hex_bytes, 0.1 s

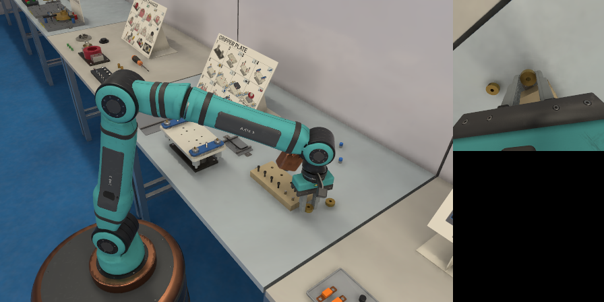R 243 805 804, 0 100 0, -96 0 -28, 29. Base. Camera 1700, 0 59 80, 100 1 0

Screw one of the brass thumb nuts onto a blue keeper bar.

70C88078F80B804718D38800800800
